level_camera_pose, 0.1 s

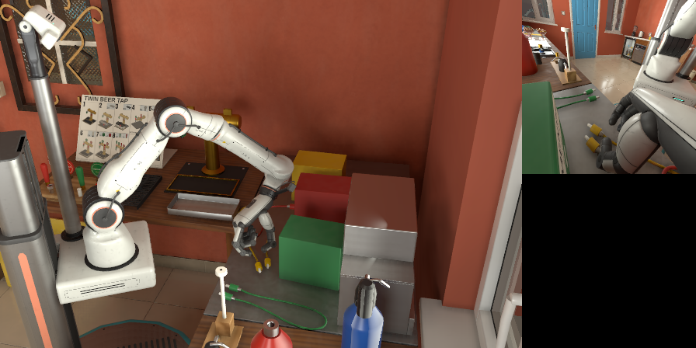R -33 1040 1374, 14 90 -42, -91 -4 -40, 16, tips 24 40 155, 24 94 157, 9 62 106, -14 57 94, -30 55 85. Base. Camera 1072, -1 48 88, 100 2 0
R492760594514590458409496460016t500500500i500500500m500500500r500500500l500500500 B500500500

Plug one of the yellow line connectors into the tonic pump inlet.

R490766594513590458408495462016t500499500i500501500
